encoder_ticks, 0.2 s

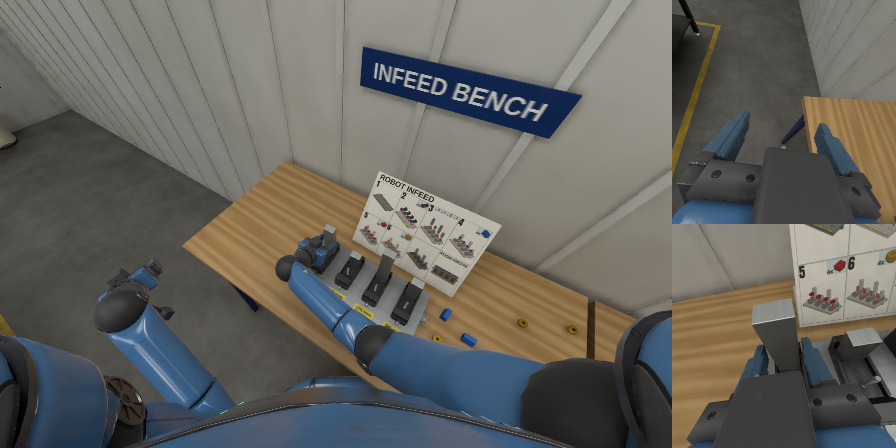R joints -44 23 63 -61 -78 88, 592 14 108, 72 -49 -49, -57 -82 0, 49. L joints 43 -10 138 0 -75 4, 393 507 265, 58 55 -60, 71 -70 5, 94. Torso joints 783. Base. Camera 105 -2 851, 61 -2 -80, -3 -100 0
1547,2307,2768,1357,1158,3045,49,2537,1937,3613,2047,1199,2091,94,783,0,0,2048

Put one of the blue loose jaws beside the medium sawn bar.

1521,2294,2812,1361,1120,3030,49,2538,1937,3614,2047,1199,2091,94,783,0,0,2048
